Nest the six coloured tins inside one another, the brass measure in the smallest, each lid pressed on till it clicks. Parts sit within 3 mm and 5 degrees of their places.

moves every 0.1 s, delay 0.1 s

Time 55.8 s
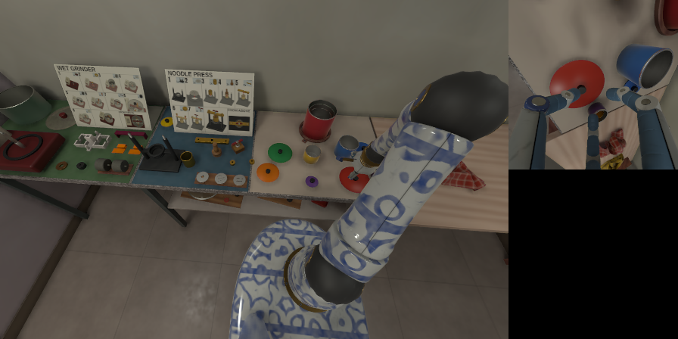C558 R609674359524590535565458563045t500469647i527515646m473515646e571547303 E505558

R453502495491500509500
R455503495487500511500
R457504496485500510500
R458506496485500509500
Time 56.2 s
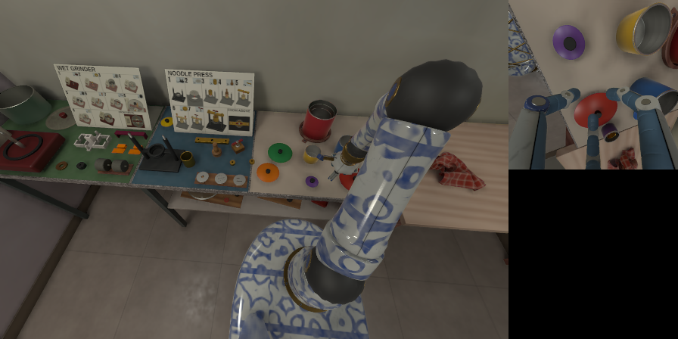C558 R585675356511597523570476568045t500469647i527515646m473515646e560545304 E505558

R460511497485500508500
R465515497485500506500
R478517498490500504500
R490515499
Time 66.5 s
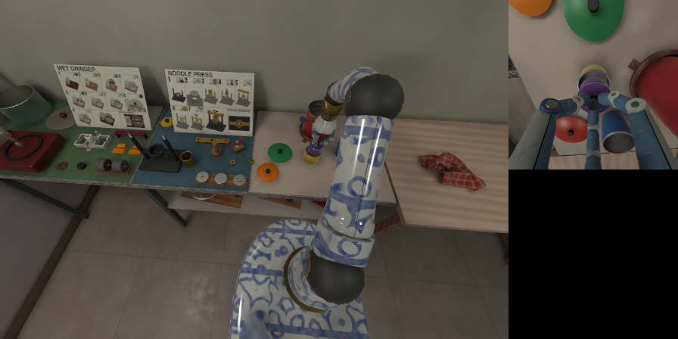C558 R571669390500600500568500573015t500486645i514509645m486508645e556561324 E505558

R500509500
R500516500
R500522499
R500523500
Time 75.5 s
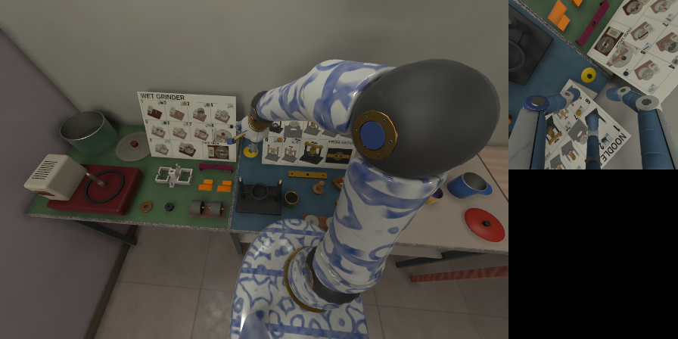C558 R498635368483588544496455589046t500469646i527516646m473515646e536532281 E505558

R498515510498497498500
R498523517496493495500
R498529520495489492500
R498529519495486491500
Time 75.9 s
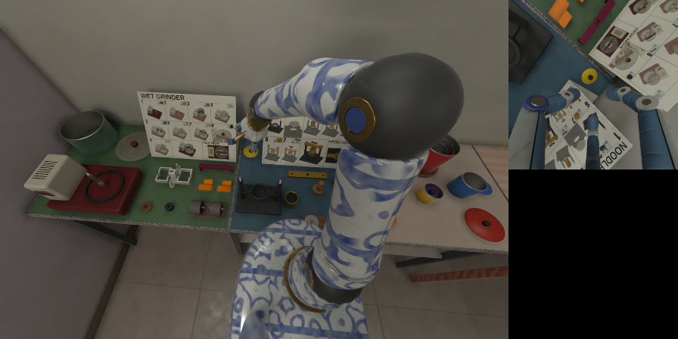C558 R497641372484591539489459591046t500469646i527516646m473515646e534534289 E505558

R499525517495485492500
R500522515495484492500
R499521515495484493500
R499522516495484493500
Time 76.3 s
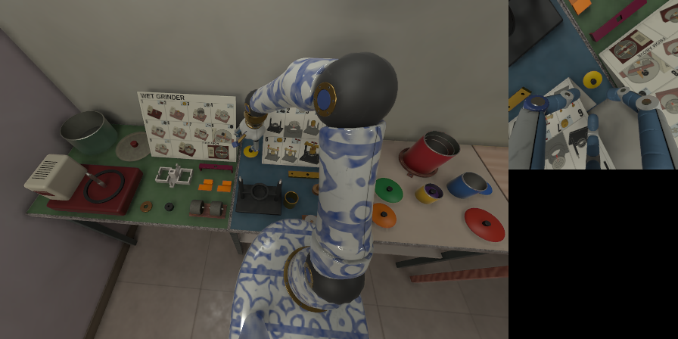C558 R497653379489595528464469588046t500469646i527516646m473515646e533543305 E505558

R500523516495484494500
R500525517494484494500
R500527518493485494500
R499530520492489495500
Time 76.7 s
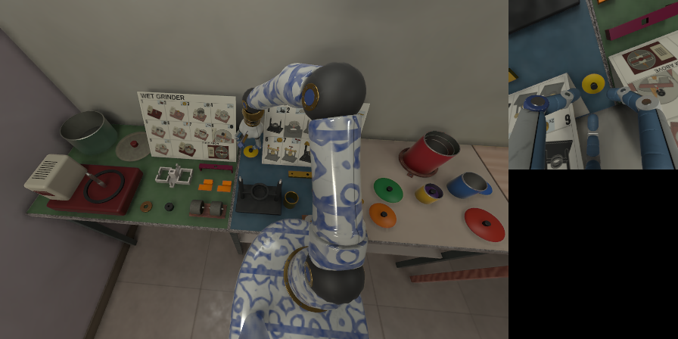C558 R497663387493598517440482578046t500469646i527516646m473515646e533554318 E505558

R499531520492493496500
R500529518493496497500
R501525515495499498500
R501520511497500498500
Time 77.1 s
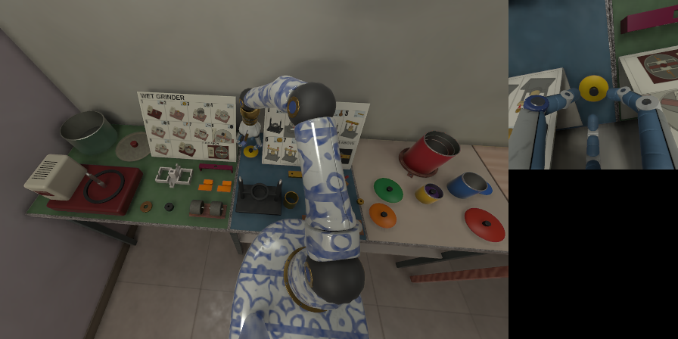C558 R496675394498600505430494571046t500469646i527516646m473515646e530572331 E505558

R501516508498500498500
R500508504
R500502502
hold
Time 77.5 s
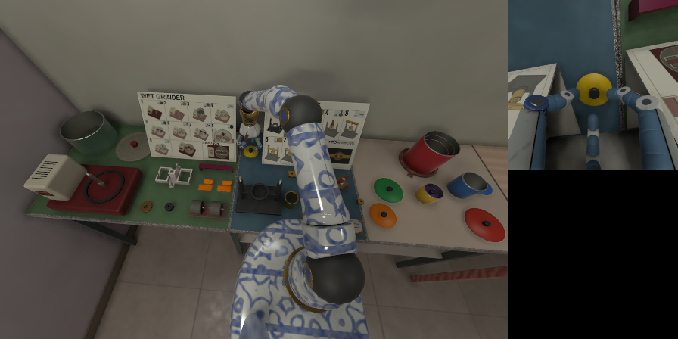C558 R497684399500600500430500571046t500469646i527516646m473515646e528581335 E505558

hold
hold
R499506500t500504500i496498500m504498500
R499512501
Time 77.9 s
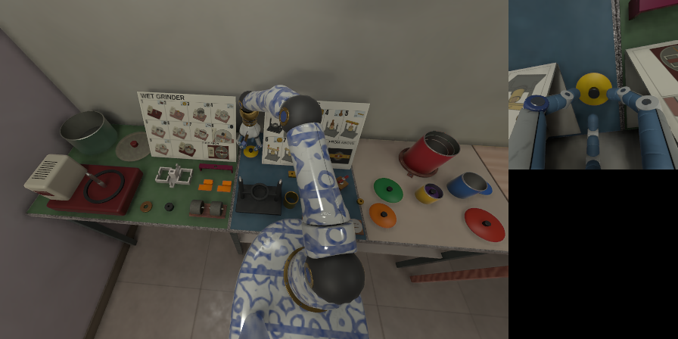C558 R497684399500600500430500571046t500469646i527516646m473515646e528581336 E505558

R499515502t500504500
R500515502t500504500i497498500m504498500
R500513501t500504500i497498500
R500509500t500504500i497498500m503498500
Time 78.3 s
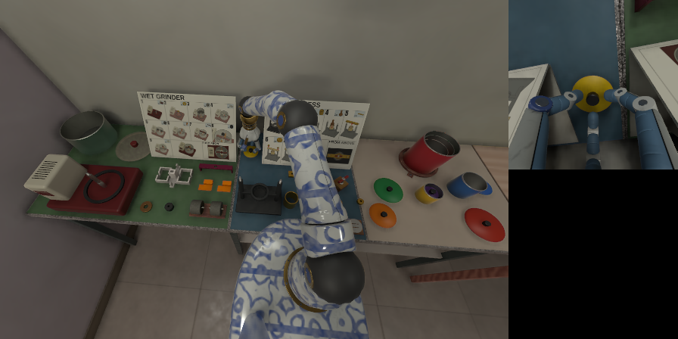C558 R497691400500600500430500571035t500475646i523513646m478513646e527586337 E505558

R500504500t500504500i497498500m504498500
Rt500504500i497498500
Rt500504500i497498500m504498500
Rt500504500i496498500m504498500
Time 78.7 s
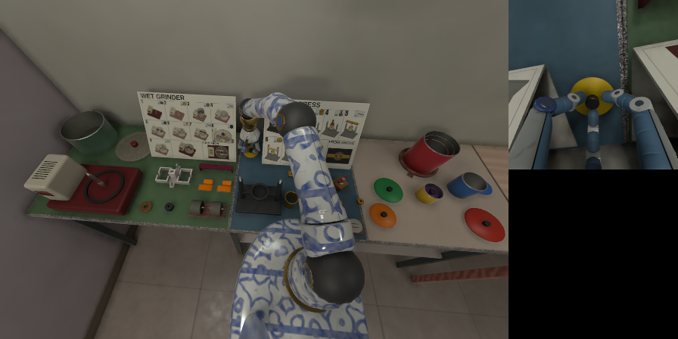C558 R497693400500600500430500571026t500480646i519511646m482511646e527587338 E505558

Rt500502500i496498500
Rt500499500i496498500m504498500
Rt500498500i496498500m499500500
Ri496498500m499500500
Rt500508497i492495495m509495495
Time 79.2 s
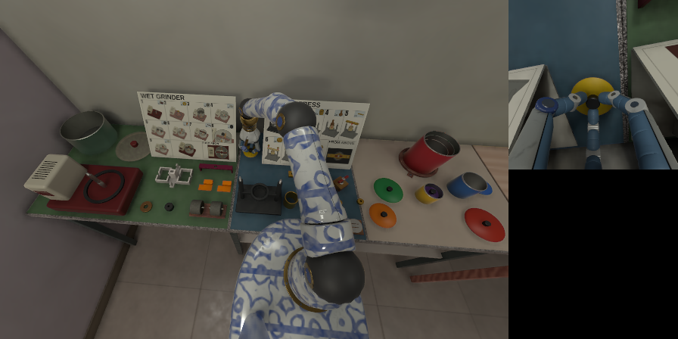C558 R497693400500600500430500571021t500480646i515509647m484509647e527587338 E505558

Rt500516493i483490489m519489489
Rt500519491i479488485m524487485
hold
hold
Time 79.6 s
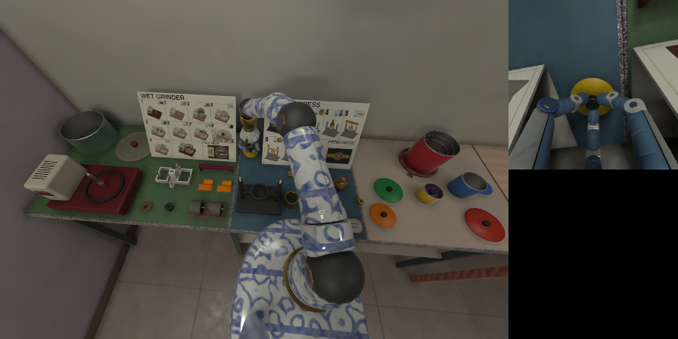C558 R497693400500600500430500571016t500483646i513507645m486509646e527587338 E505558

hold
R500493499m521486486
R500485497500500501500
R500477493502500501500
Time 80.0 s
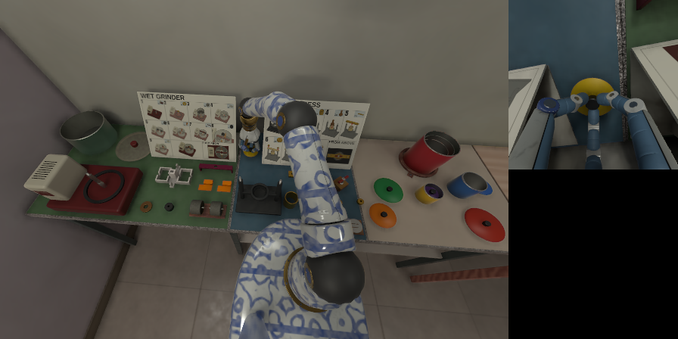C558 R497691399500600500430500571016t500483646i513507645m486509646e527586337 E505558

R500471490504501501500t500518490i478489485m523485484
R500466483507503502500t500521489i475487483m526484482
R501464478508506503500t500523487i473486480m528482479
R504467476507510503500t500524485i472485478m529481477
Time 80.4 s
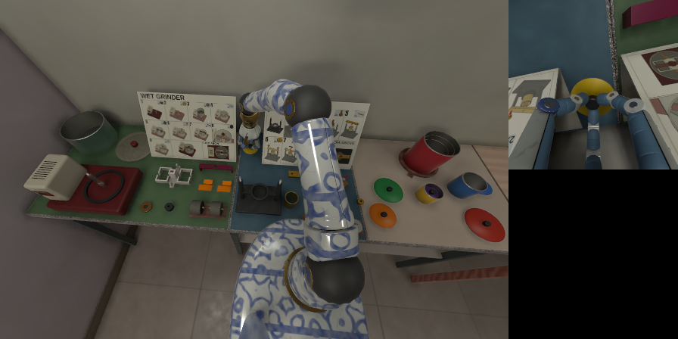C558 R496677393498600509433492573015t500484646i513507645m486509646e529572331 E505558

R505474477506514504500
R505479479506515505500
R506482480505515504500
R508484480504515504500
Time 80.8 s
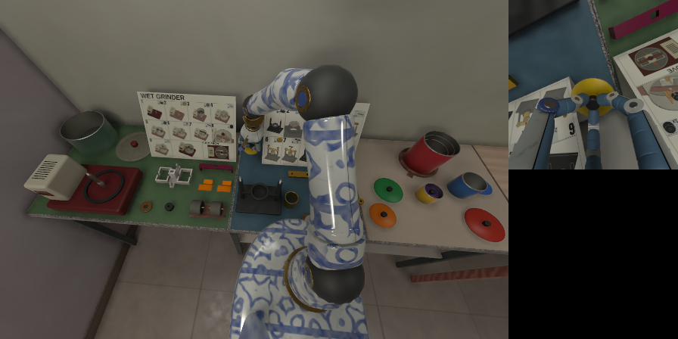C558 R498666384494598520450479584015t500484645i512507645m486509646e531554318 E505558

R510486480504515505500
R512487479505515506500
R514488478504515506500
R518489475504514506500
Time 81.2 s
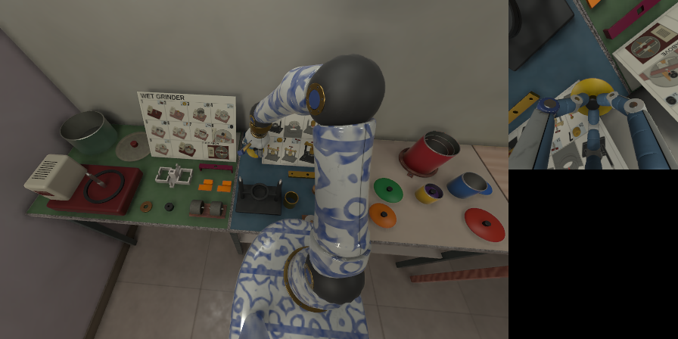C558 R503660375491595529473470591015t500484645i512507645m486509646e531544306 E505558

R522490474504513505500
R519493479503508503500t500523486i472486479
R514496486502503501500
R507499494
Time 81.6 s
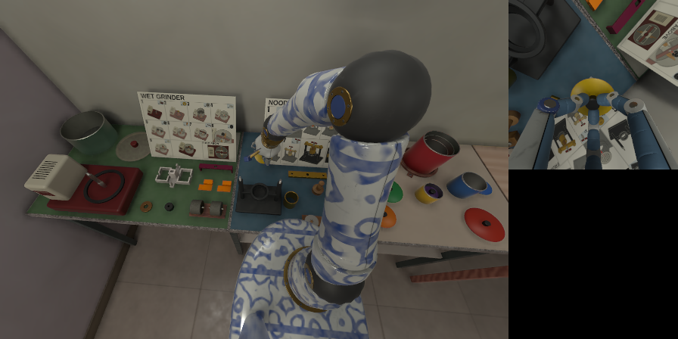C558 R511657365490593536490463592015t500484645i512507645m486509646e534537294 E505558

R502500498
R500499500499500500500
hold
hold
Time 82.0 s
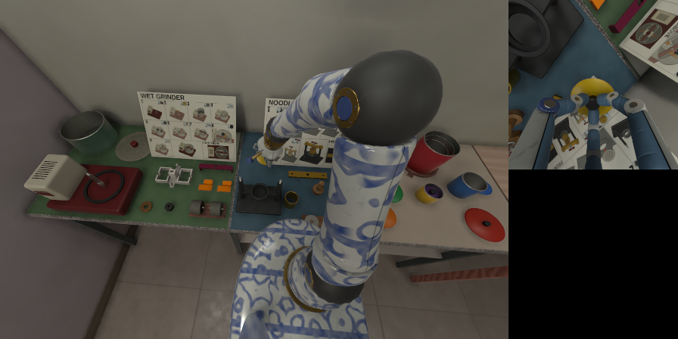C558 R512656364490593536490463592015t500484645i512508645m486509646e535536292 E505558

R500500500
B500497500
B500491500
B500485500
B499479500
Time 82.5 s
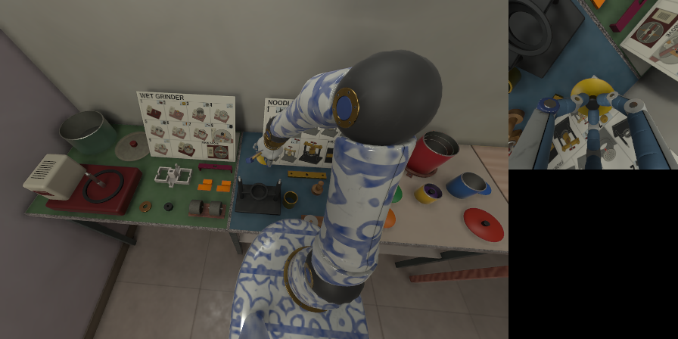C558 R513656364490593536490463593015t500484645i512508645m486509646e536536292 E505558

B499473500
B499468500
B499463500
B499458500
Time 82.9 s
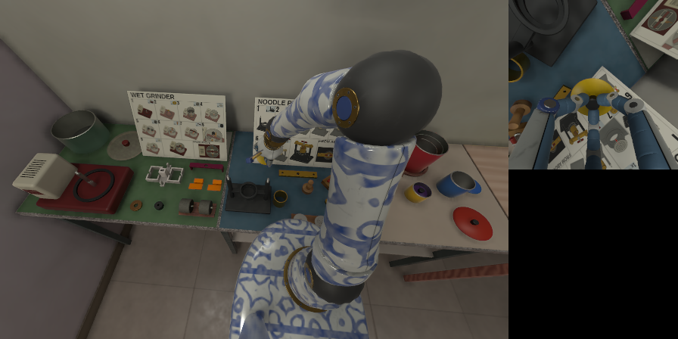C558 R512656364490593536490463593015t500484645i512508645m486509646e535536293 E505558

B499454500
B499450500
Ri472487480m529480476 B499447500
B499444500
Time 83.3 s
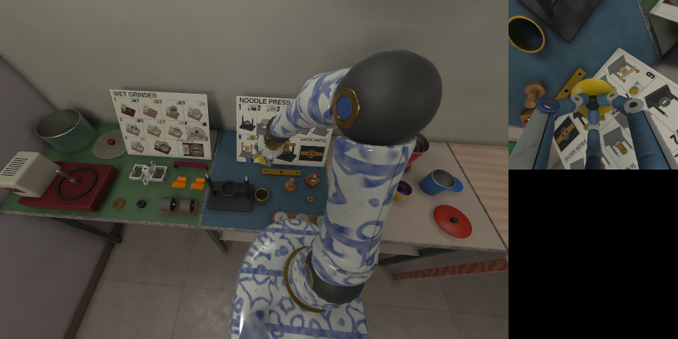C558 R512656364490593536490463593015t500484645i512508645m486509646e535536292 E505558

B498443500
B498441500
B498441500
B499440500
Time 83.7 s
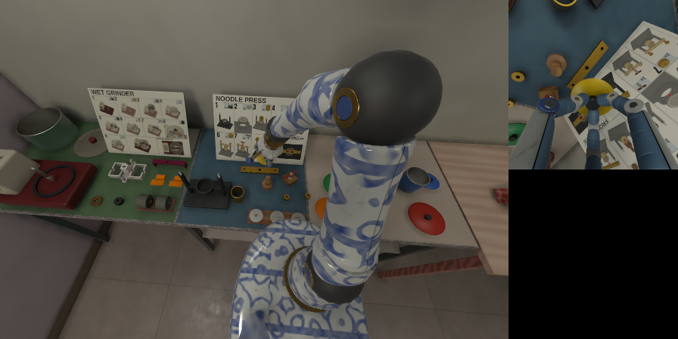C558 R512656364490593536490463593015t500484645i512508645m486509646e535536293 E505558

B499441500
B499442500
B498445500
B498447500
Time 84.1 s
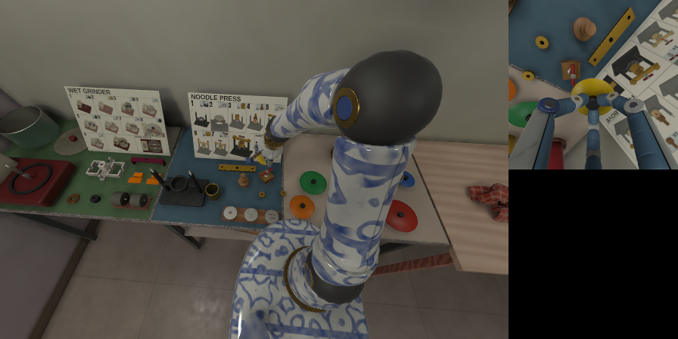C558 R512656364490593536490463593015t500484645i512508645m486509646e535536292 E505558

B499450500
B499453500
B499457500
B499462500
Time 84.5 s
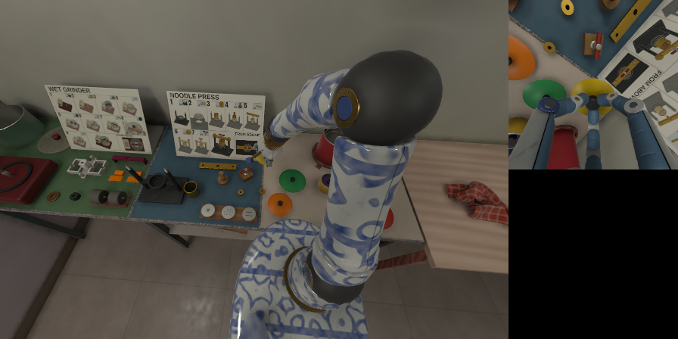C558 R512657364490593536490463593015t500484645i512508645m486509646e535536292 E505558

B499467500
B499473500
B500479500
B500484500
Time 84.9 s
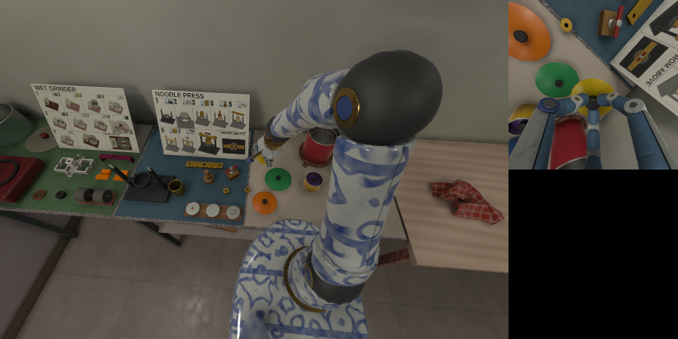C558 R512656364490593536490463592015t500484645i512508645m486509646e535536293 E505558

B500490500
hold
hold
hold
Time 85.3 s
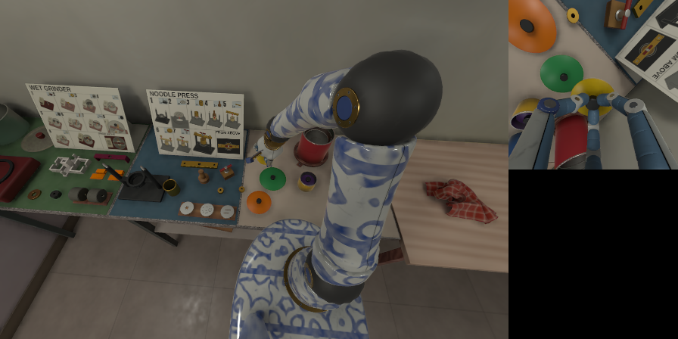C558 R512656364490593536490463592015t500484645i512508645m486509646e535536293 E505558

hold
hold
Rt501524486i472487481m530480476
hold
hold
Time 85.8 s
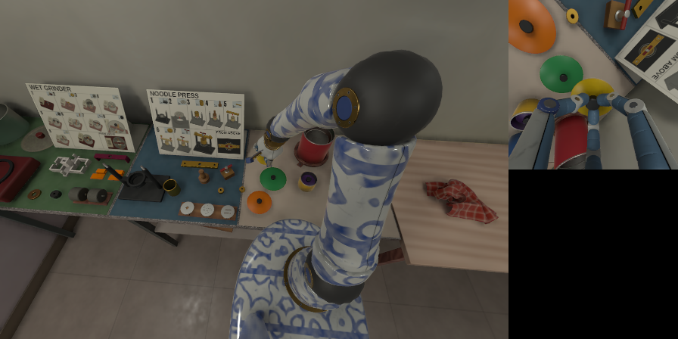C558 R512656364490593536490463593015t500484645i512508645m486509646e535536292 E505558

R506501495
R514502489
R525504482499501499500
R535507477498502498500
